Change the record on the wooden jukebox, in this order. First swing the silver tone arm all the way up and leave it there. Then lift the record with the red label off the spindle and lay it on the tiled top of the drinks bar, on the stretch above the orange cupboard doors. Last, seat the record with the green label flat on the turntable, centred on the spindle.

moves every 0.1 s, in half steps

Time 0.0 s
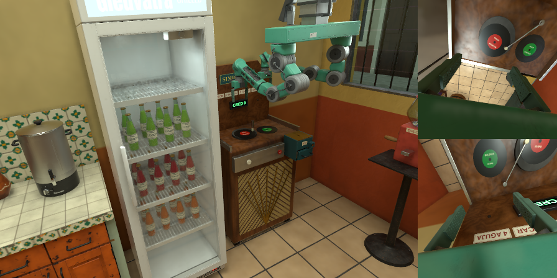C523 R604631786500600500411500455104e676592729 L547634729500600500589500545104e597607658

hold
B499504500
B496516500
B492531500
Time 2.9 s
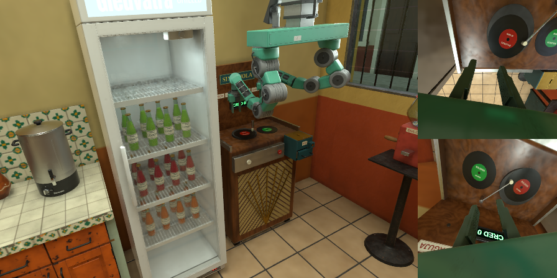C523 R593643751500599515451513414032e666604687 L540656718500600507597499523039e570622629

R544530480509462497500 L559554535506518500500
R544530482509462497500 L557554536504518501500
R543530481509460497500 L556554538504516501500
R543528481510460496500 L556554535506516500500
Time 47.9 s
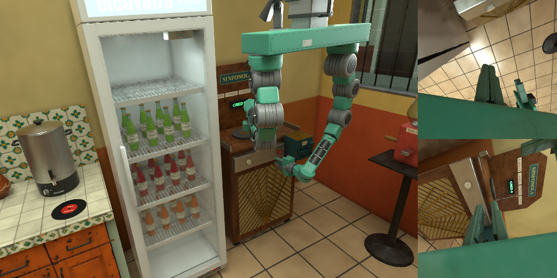C523 R587700619453509588496400508016e674632605 L556679638501599511599500485000e555629538

B554452500
B555450500
B555450500
B554452500
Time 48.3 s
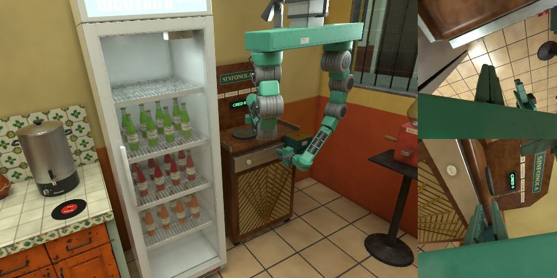C523 R594700645453509588496400507016e681632635 L563679665501599511599500485000e563629568

B553453500
B552454500
B549456501
B546459501
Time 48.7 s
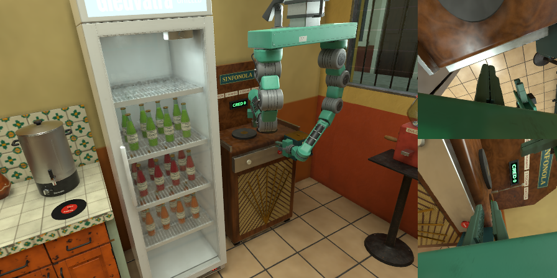C523 R602700677453509588496400508016e689632664 L571679697501599511599500486000e570629596

B541463500
B537467499
B532472500
B527476500
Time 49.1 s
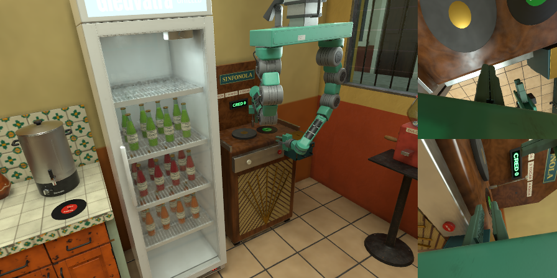C523 R607700698453509588496400508016e694632685 L576679718501599511599500485000e575629617

B522480500
B516485500
B511491500
hold
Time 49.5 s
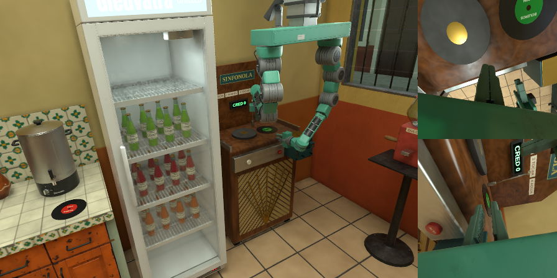C523 R610700708453509588496400508016e696632694 L579679727501599511599500486000e578629627

hold
hold
hold
hold
